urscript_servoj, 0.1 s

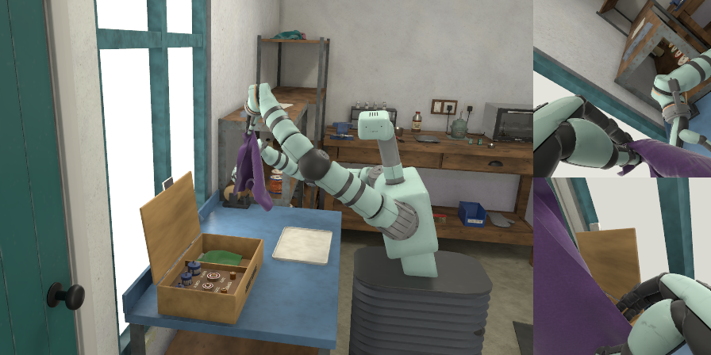R joints 88 43 -31 71 132 -79 52, 631 -30 256, -43 75 -50, 87 50 1, 40, tips 12 13 104, 18 66 106, 4 66 105. L joints 135 48 -66 53 147 -85 -1, 613 26 454, 23 -24 -94, -33 89 -31, 0, tips 13 -33 106, 18 -41 105, 6 -42 107. Torso joints 130. Base. Camera 290 1589 758, 16 -95 -28, -98 -17 3
servoj([1.5314, 0.7550, -0.5442, 1.2373, 2.3043, -1.3711, 0.9112]) # right
rq_move(129) # right
set_thumb([0.012, 0.013, 0.104]) # right
set_index([0.018, 0.066, 0.106]) # right
set_middle([0.004, 0.066, 0.105]) # right
servoj([2.3508, 0.8354, -1.1552, 0.9235, 2.5631, -1.4878, -0.0102]) # left
rq_move(255) # left
set_thumb([0.013, -0.033, 0.106]) # left
set_index([0.018, -0.041, 0.105]) # left
set_middle([0.006, -0.042, 0.107]) # left
set_torso([0.130])
set_base([0.000, 0.000, 0.0000])

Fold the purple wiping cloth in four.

servoj([1.5345, 0.7533, -0.5431, 1.2263, 2.3090, -1.3777, 0.9056]) # right
rq_move(135) # right
set_thumb([0.013, 0.016, 0.104]) # right
set_index([0.018, 0.065, 0.106]) # right
set_thumb([0.015, -0.060, 0.095]) # left
set_index([0.016, -0.026, 0.098]) # left
set_middle([0.004, -0.032, 0.101]) # left
set_base([0.000, 0.000, -0.0001])
